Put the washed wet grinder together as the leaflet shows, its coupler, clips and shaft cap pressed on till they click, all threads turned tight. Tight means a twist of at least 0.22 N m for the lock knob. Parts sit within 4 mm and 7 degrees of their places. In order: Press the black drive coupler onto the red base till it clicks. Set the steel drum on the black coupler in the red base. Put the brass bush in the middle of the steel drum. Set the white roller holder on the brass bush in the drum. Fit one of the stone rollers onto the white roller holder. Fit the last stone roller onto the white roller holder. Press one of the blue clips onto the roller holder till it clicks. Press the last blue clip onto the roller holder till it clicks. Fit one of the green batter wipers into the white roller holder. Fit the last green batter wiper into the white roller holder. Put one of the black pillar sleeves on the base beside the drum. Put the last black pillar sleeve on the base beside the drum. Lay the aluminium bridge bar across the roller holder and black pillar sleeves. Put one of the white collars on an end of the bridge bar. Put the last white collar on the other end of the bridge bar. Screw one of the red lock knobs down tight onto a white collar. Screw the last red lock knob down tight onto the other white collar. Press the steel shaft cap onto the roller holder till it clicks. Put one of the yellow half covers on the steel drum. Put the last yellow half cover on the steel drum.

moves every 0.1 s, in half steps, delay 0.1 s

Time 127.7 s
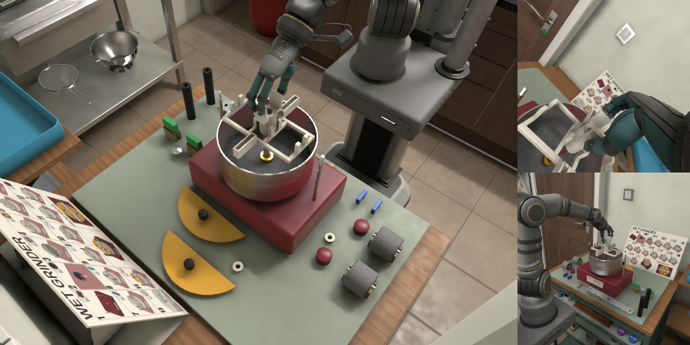C553 R506634384484597483438477425046t514509604i518567605m504568605e577577471

R498576500
R500574502
R500566502
R498550502
R498534502
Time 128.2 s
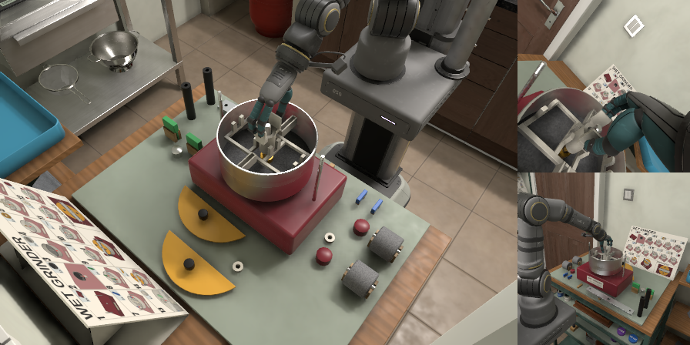C553 R506648384484597483438477425046t514509604i518567605m504568605e576578466

R498520502
hold
hold
hold
hold
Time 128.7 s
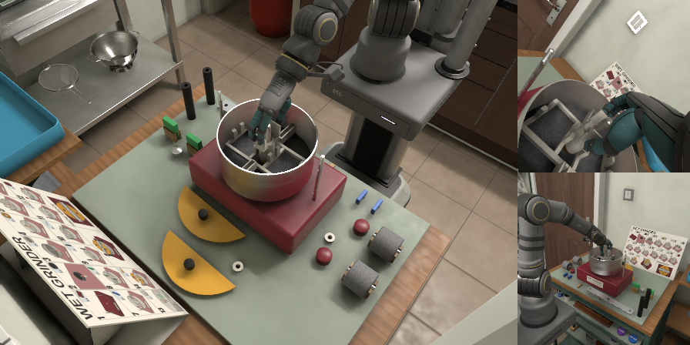C553 R506652384484597483438477425046t514509604i518567605m504568605e575578464

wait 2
Rt500515498i500491499m500495499
Rt500499500i500499500m500499500
Ri500501500m500501500
Rt500499500i500502500m500502500
Rt500499500i500502500m500503500
Rt500498500i500503500m500503500
Rt500493500i500508500m500508500
hold
Rt499496500i499505500m500505500
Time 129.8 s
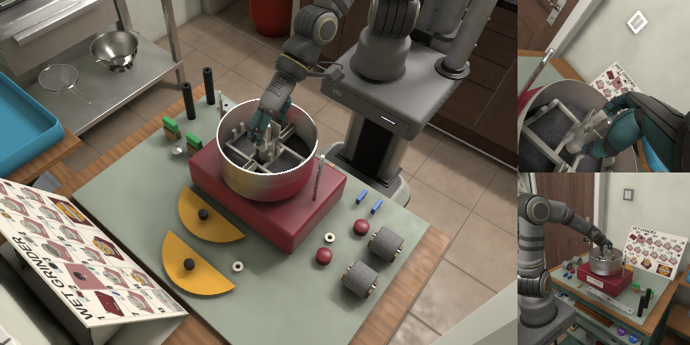C553 R506652384484597483438477425062t513501605i518576605m504576605e575578464

hold
R498496500t499501500
R500486500t500501500
R500470500
R498448500
R503438496t500495500i500506500m500506500
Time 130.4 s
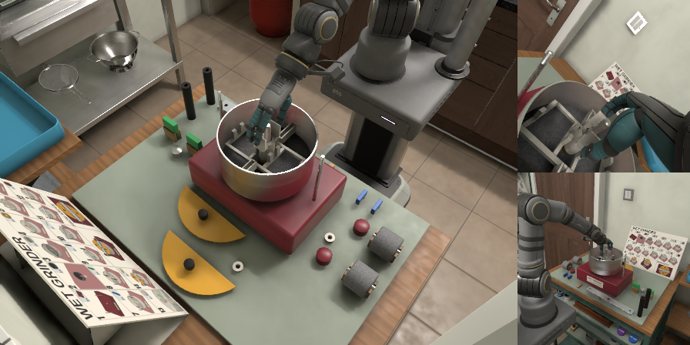C553 R506650384484597483438477425064t513501604i518577605m504577605e576578465

R512442490
R531458473502502498500i500504500
R558478453t500498500
R582500432503500496500
R600518421503500496500
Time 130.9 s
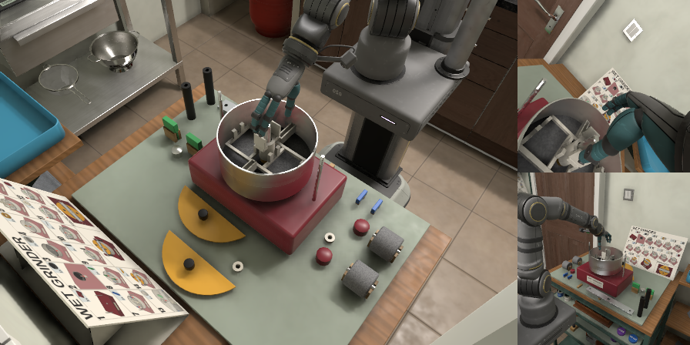C553 R512640379485598484437478425075t513496604i518583605m504583605e577577468

R607538416505500495500
R611554417507500493500
R610568423507500493500
R609578431508500491500
R607586438508500491500e520518426
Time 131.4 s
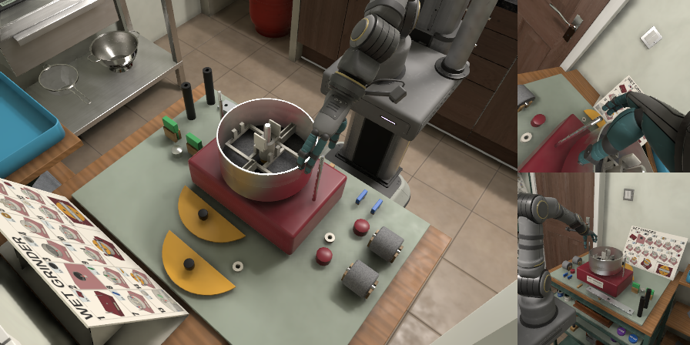C553 R533650363489599488437484424075t513495605i518583605m504583605e578579457

R606590444508500491500
R606594448507500493500
R605596450507500493500
R601596454
R594592459503500494500
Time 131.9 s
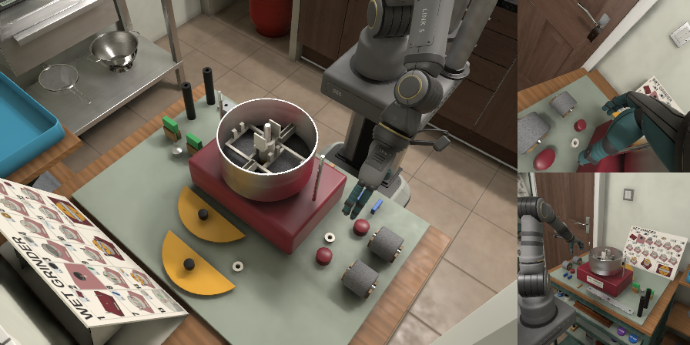C553 R553666352494600493436491424075t513495605i518583605m504583605e582583444

R576582468
R554566478500500498500
R532546489
R515526494
hold
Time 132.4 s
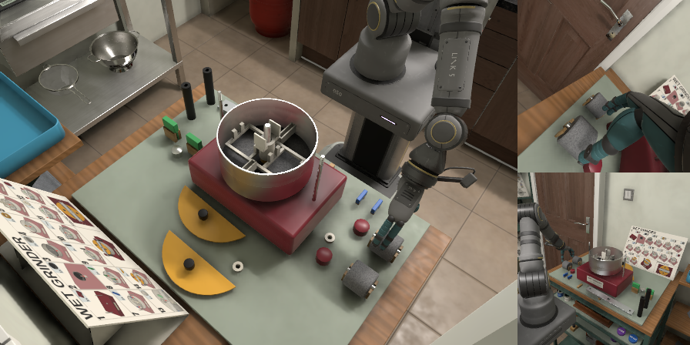C553 R568682346496600495435494424075t513495605i518583605m504583605e590590433

hold
hold
hold
R496514501
R496530501
R496546501
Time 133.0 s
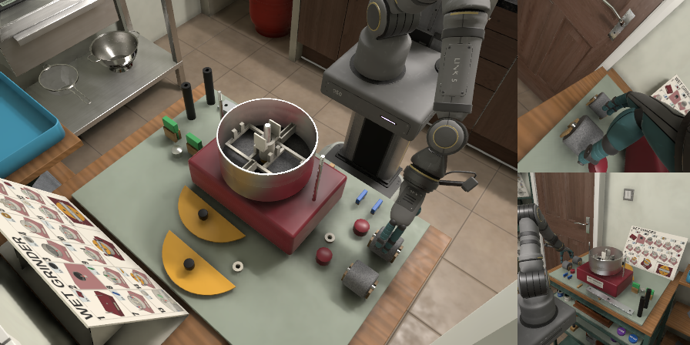C553 R569685345496600495436493424075t513495605i518583605m504583605e591592431

R498552500
R498546500
R498534500
R498520502
hold
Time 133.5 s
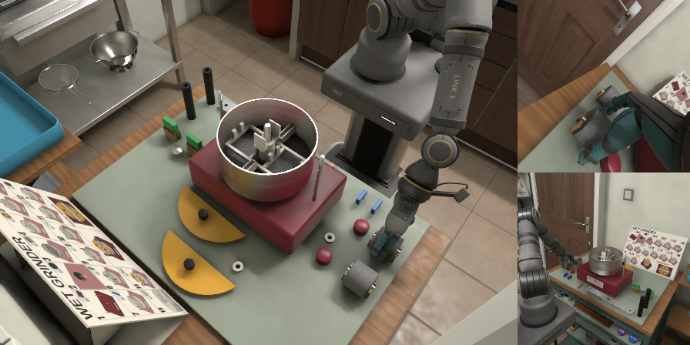C553 R569693345496600495436494424075t513495605i518583605m504583605e594596427

R498502502
Rt500503500i500498500m500497500
Rt500505500i500496500m500495500
Ri500496500
Rt500504500i500496500m500495500
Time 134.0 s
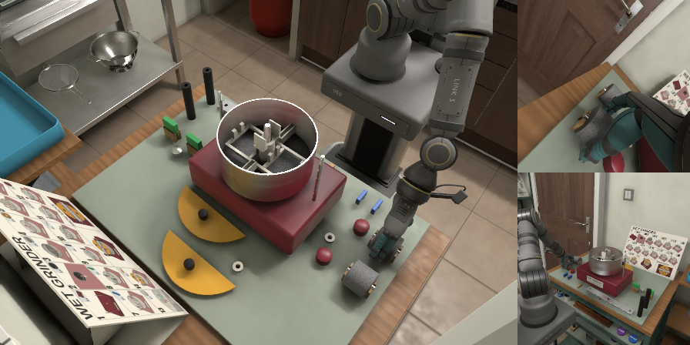C553 R568694345496600495436494424067t513500605i517579606m504579605e595596427

Rt500504500i500496500m500495500
Rt500505500i500496500m500495500
Ri500496500m500495500
Rt500504500i500496500m500495500
Rt500499500i500496500m500495500
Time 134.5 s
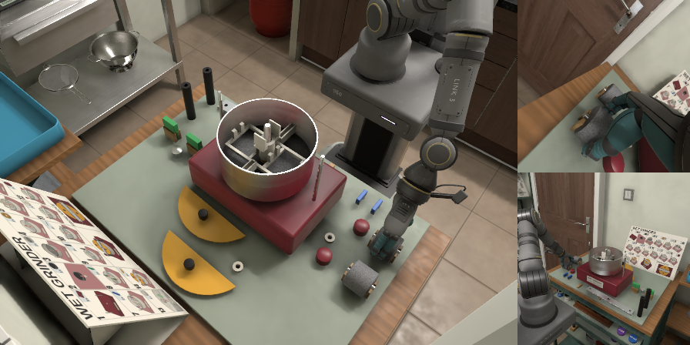C553 R568694345496600495436494424056t513504605i517573606m504573605e595596427

Rt500499500i500496500m499500500
Ri500496500m500501500
Rt500513500i500494500m500496500
Rt501527497i500486499m500491499
Rt502537493i500479497m500488498
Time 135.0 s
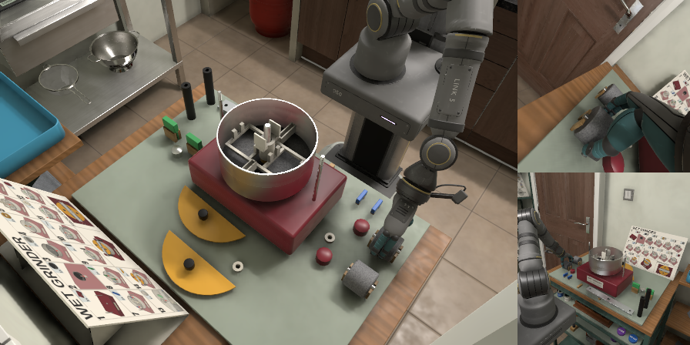C553 R568694345496600495436493424054t513505605i517571606m504571605e595596427

Rm500488497
Rt503535492i499477496m500486497
R498498500
R498492500
R498482500
R498466500
R498450500
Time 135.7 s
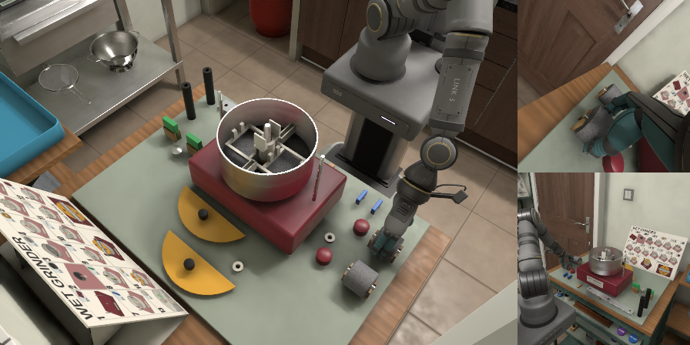C553 R569694345496600495436494424051t513507605i517570606m503571605e594596427

R498446502
R498446502
R498462502
hold
hold
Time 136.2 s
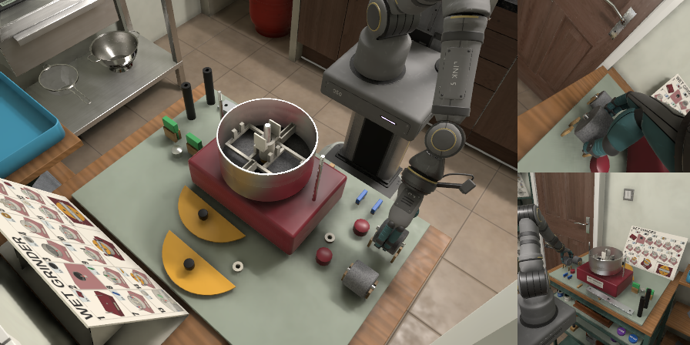C553 R568684345496600495436493424051t513507605i517571606m503571605e591591432

hold
hold
R498480502t501535491
R495462503
R489434506
R480410511
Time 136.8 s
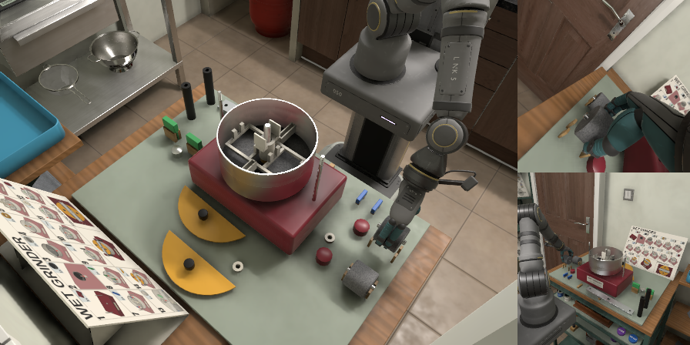C553 R568681345496600495436493424051t513507605i517571606m503571605e589589434

R467390515
R456380521
R445376528
R438376532502500498500
R431378537
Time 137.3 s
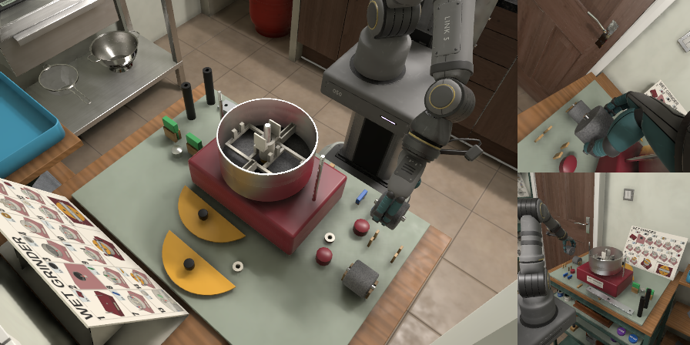C553 R562662348496600495436493424051t513507604i517571606m503571605e584583444

R426382543505500497500
R421390550507498495500
R416400555509498495500
R409414564509498495500
R402432569509500493500
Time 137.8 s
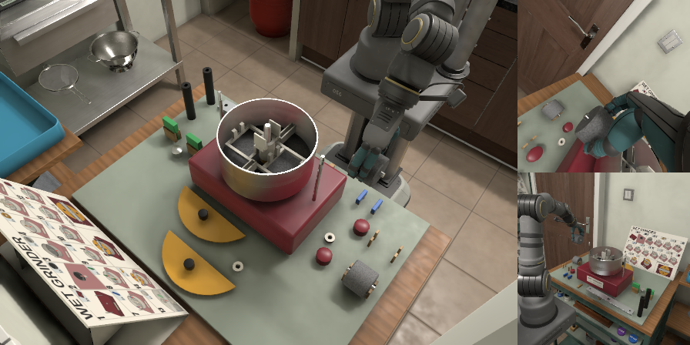C553 R547639357498600498436497423051t512507604i517571606m503571605e579579456

R393462572509500493500
R387494569509500493500
R387532557507498495500
R396562544507500497500
R418582529504500499500
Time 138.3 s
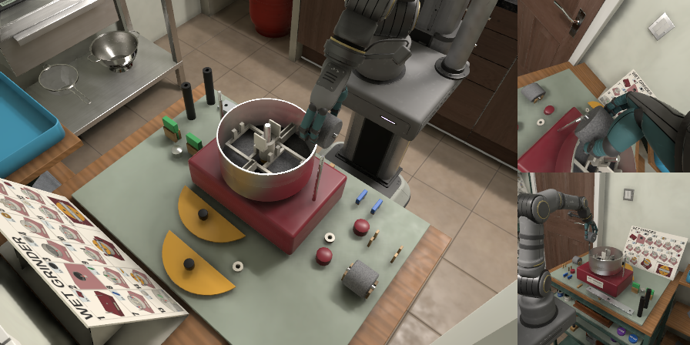C553 R527633371503600504436505423051t512507604i517571605m503571605e576578460

R442590519504500499500
R466580511
R483560505
R493536503
hold
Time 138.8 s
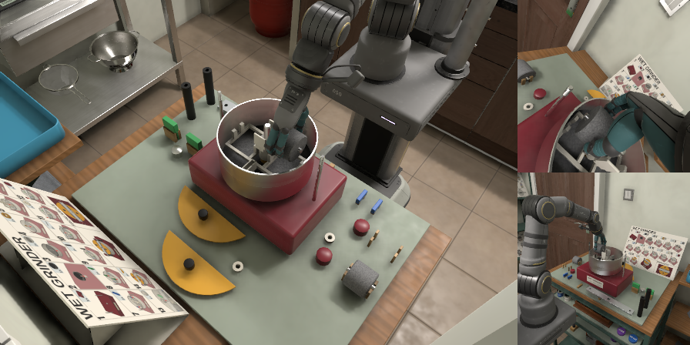C553 R515649375504600507437508423051t512507604i517571606m503571605e573580455

hold
hold
hold
R500500502498500500500
R500504502
R500512502498500498500
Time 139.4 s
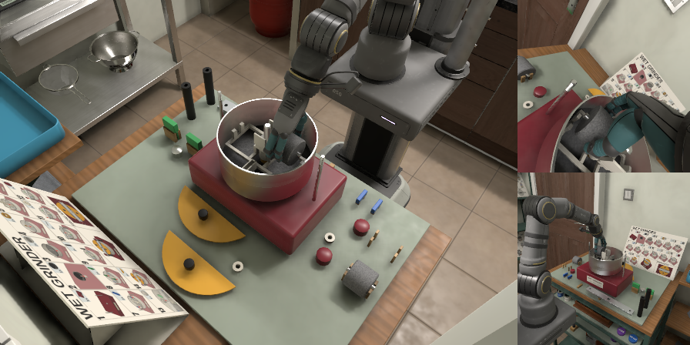C553 R515652375504600506436507423051t512507604i517571606m503571605e573580454

R500518502
R500526502
R500532502
R500540502
R498544500
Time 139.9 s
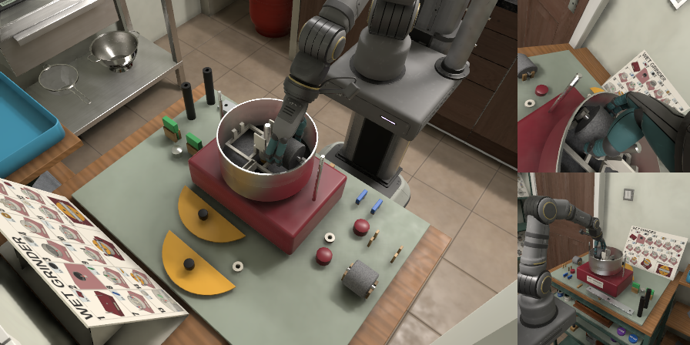C553 R515656376505600506437507423051t512507604i517571606m503571605e572580453

R498542500
R498532500
R500518502
hold
hold
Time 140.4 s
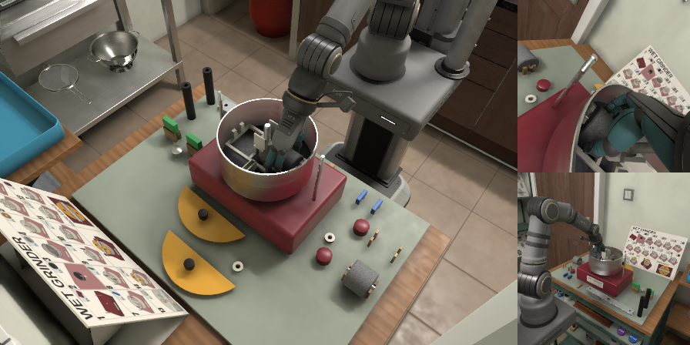C553 R515664375505600506437507423051t512507604i517571606m503571605e571581451

hold
R500500500t500527495i500483497m501490498
Rt500509500i500494500m500496500
Rt500499500i500501500m500501500
Ri500501500m500501500
Rt501499500i500502500m500502500
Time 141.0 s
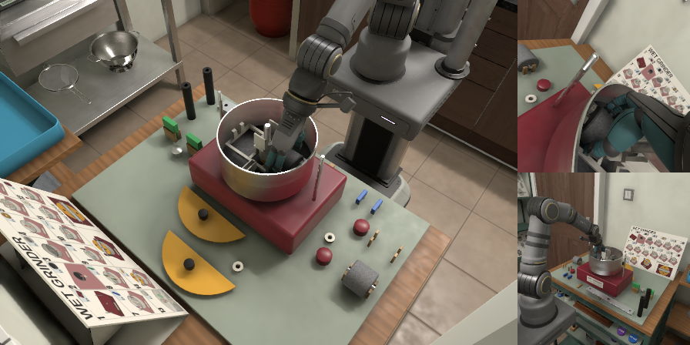C553 R515664375505600506437507423054t512505604i517571605m503572605e571581451

Rt500499500i500502500m500502500
Rt500494500i500506500m500506500
Rt500490499i500511500m500510500
Rt501493500i500508500m500509500
Ri501503500m500508500
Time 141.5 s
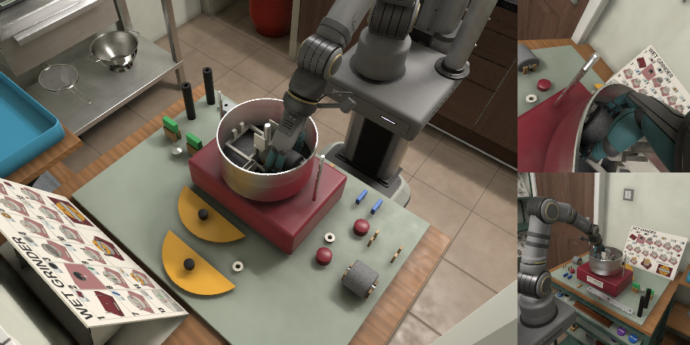C553 R515664375505600506437507423066t512499604i517579606m503578606e571581451

Rt500500501m501502500
R498492502t500501500m501499500
R498480502
R498460500t500501500m500498500
R498442500
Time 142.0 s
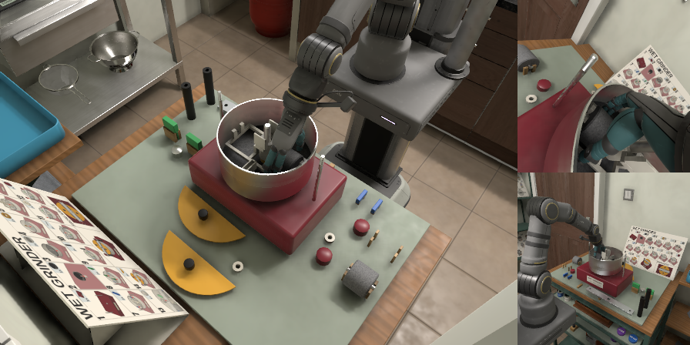C553 R515663376505600506437507423073t513496605i518582606m504583606e571581451

R500426500
R503418496t500499500i500501500m500501500
R513428482
R528444462
R551470437
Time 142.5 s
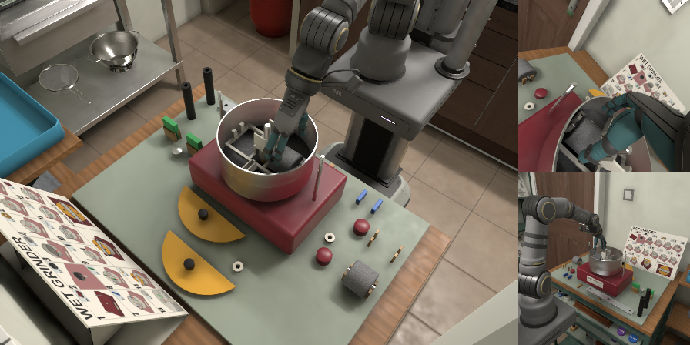C553 R516648374504600506437507423074t513496605i518583606m504583606e573580455

R572494417
R588518407498500502500
R596536406495500503500
R596554410493500505500
R591568414491500505500
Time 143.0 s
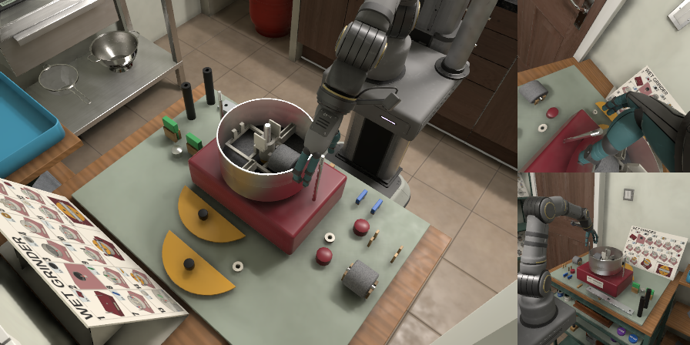C553 R532650357504600505436506423075t513496604i518583606m504583606e576583445

R581580414491502507500
R571586410489502508500
R562592407489502508500e544556414
R554594407489500508500
R544594416491500507500
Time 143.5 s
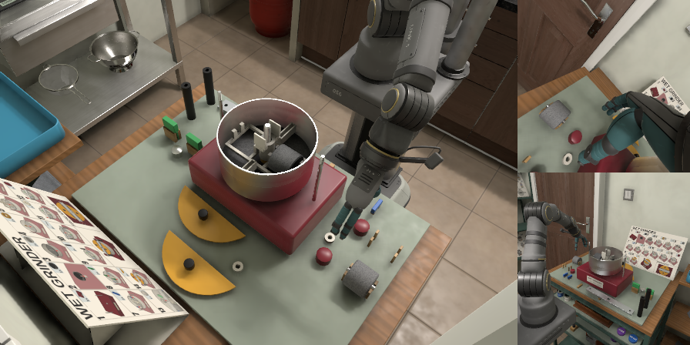C553 R546664341499600500435499424075t513496604i518583606m504583606e581589433

R534592430491500505500
R522578451493500503500
R513562472
R502536486
R499518496
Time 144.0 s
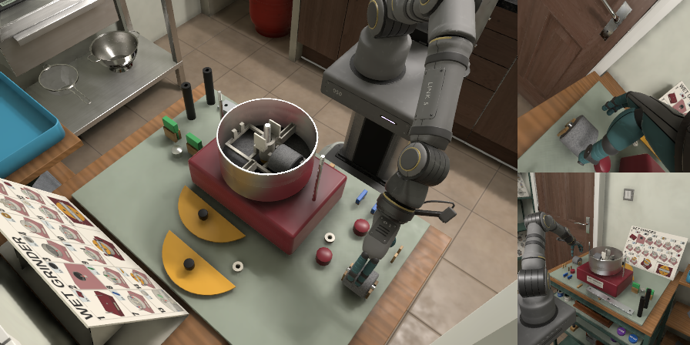C553 R553682327496600495435494424075t513496604i518583606m504583606e587602420

hold
hold
hold
R496512501
R494528501500498500500
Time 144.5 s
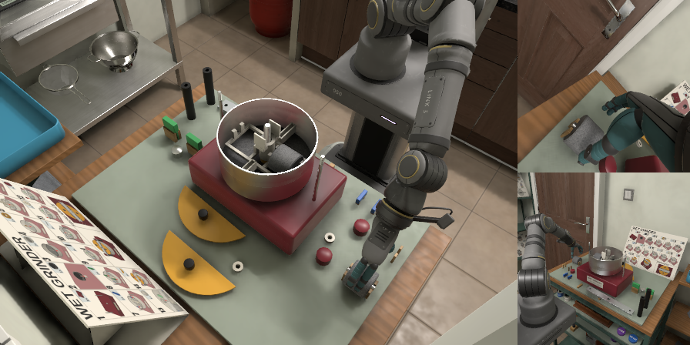C553 R553684326496600494435493424075t513496604i518583606m504583606e587604419

R494544501
R496552501
R498546500
R500536502
R498520502
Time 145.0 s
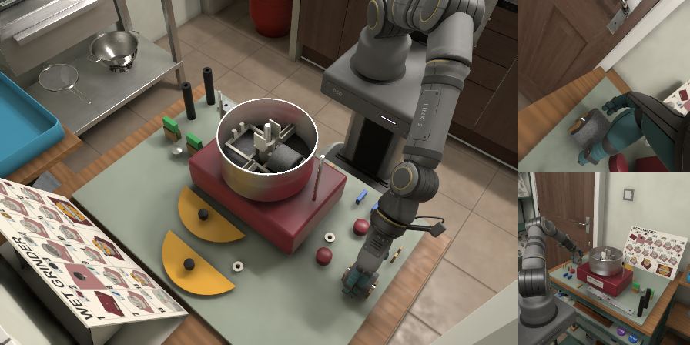C553 R552693326496600495436493423075t513496604i518583606m504583606e588608416

R498510502
hold
Rt500503500i500498500m500498500
Rt500505500i500496500m500496500
Rm500496500
Rt500504500i500497500m500496500
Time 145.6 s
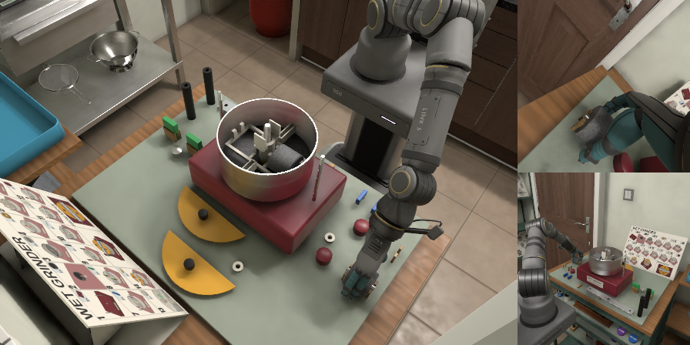C553 R552695326496600495436493423070t513498605i518580606m504581606e588609415

Rt500505500i500497500m500495500
Ri500497500m500495500
Rt500505500i500497500m500495500
Rt500504500i500497500m500495500
Rt500499500i500497500m500495500
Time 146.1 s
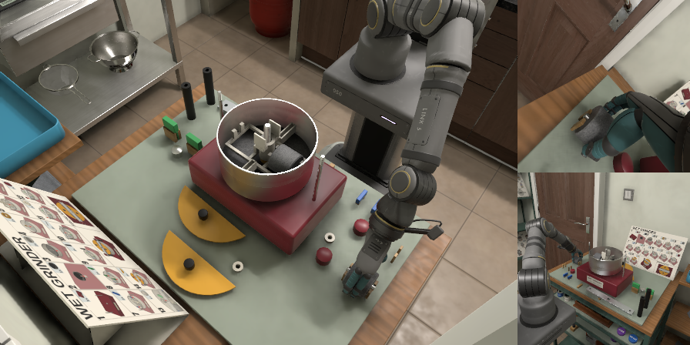C553 R552695326496600495436493423059t513504605i518576606m504574606e588609415

Rt500499500i500497500m500495500
Ri500496500m500500499
Rm500501500
Ri500496500
Rt500507500i500497500m500497500
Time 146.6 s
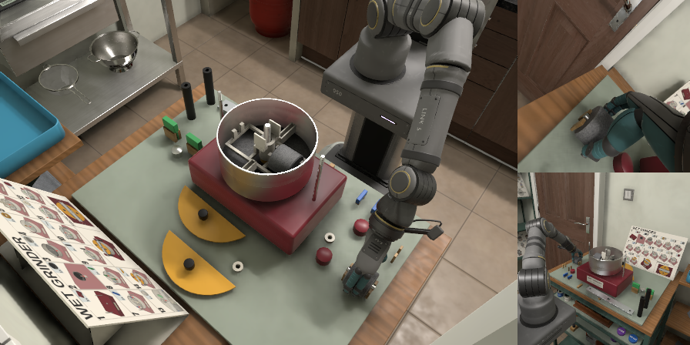C553 R552695326496600495436493423056t513503605i518571606m504572605e588609415

Rt501520499i500489499m500492499
Rt502533495i499481497m500488498
Rt502535493i499478496m500488497
Rt502535492i499477495m500486497
R498496502
R498490502
R498480502
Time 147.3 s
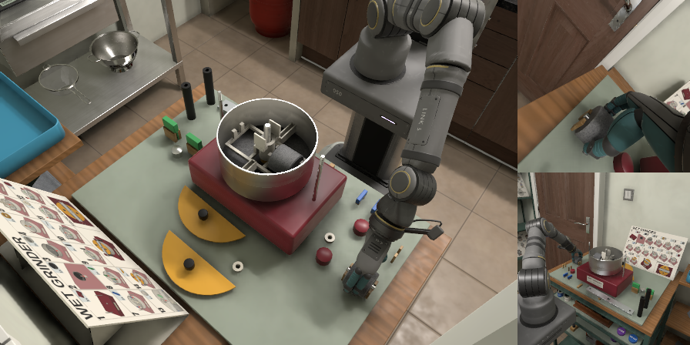C553 R552695326496600495436493423051t513506605i517570605m504570605e588609415

R498464502
R500450500
R500444500
R500446500
R498462502
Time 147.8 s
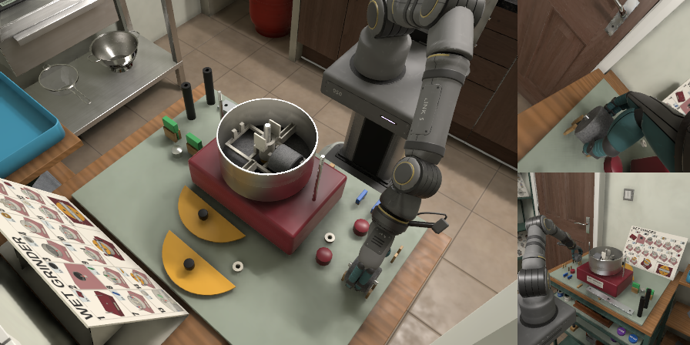C553 R552686326496600495436493423051t513506605i517570605m503570605e587605418

hold
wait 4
R500496502
hold
hold
R497478504
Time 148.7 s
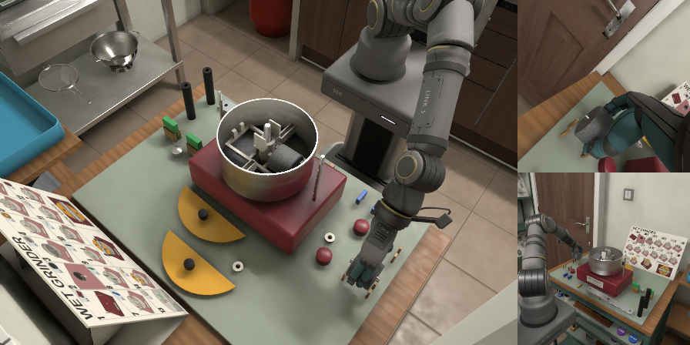C553 R552684326496600495436493423051t513506605i517570605m503570605e587604419

R497456504
R493422507
R490396511
R481374519
R473364530502500500500
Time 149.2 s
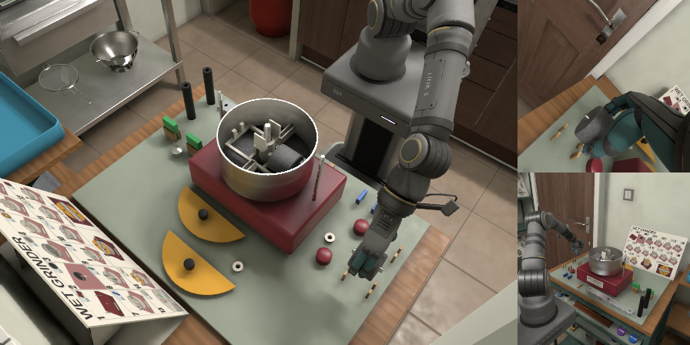C553 R551669327496600494436493423051t513506605i517570605m503570605e584597424

R460362544
R451366555504500499500
R440376569505500497500
R433386578505500497500
R425396589505500497500
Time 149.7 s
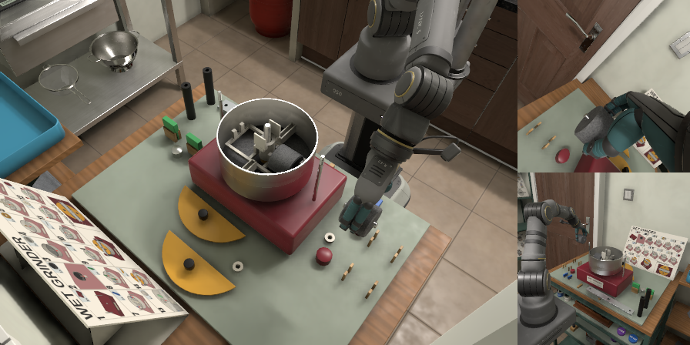C553 R541644339497600496436495423051t513506605i517570605m503570605e579587437

R423406597507500497500
R424416607507500495500
R423426613507500495500
R419436614507500495500
R410448615507500497500
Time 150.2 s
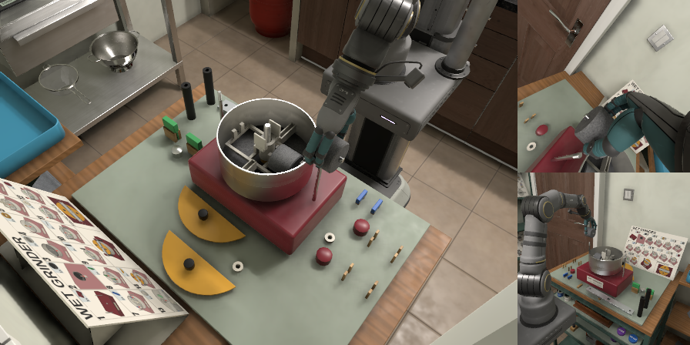C553 R528629357499600500436499423051t513506605i517570605m503570605e576581449

R403464612507500497500
R395478609507500497500
R394502602507500497500
R395530594507500497500
R410566581505500497500
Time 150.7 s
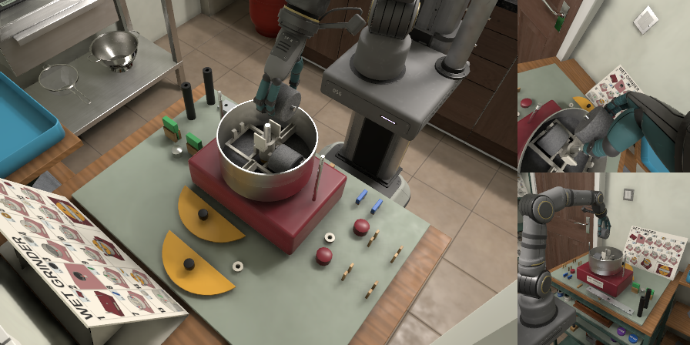C553 R506625381502600504436504423051t513506605i517570605m503570605e573579459

R427596565505500497500t501535492i500478496
R450614545
R467616529
R483598516
R492572509
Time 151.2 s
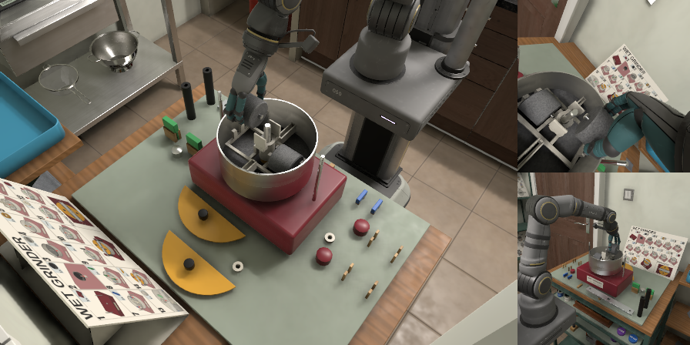C553 R496646391503600506436507423051t512506604i518570605m504570605e569580456

R497542504
hold
hold
hold
hold
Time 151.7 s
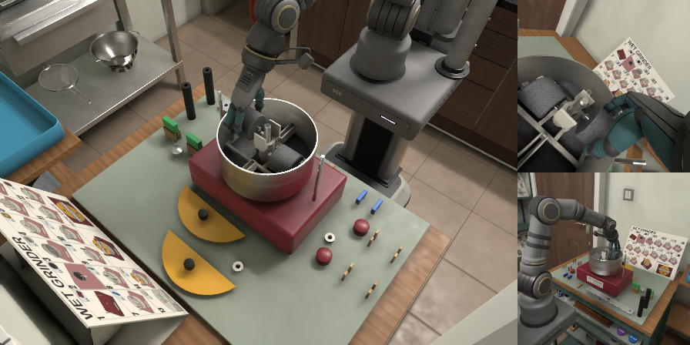C553 R496652391503600506436507423051t512506604i518569605m504570605e568580455

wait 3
R500498500
Rt504535492
hold
hold
R500500500
R502506502500502500500
R502512502
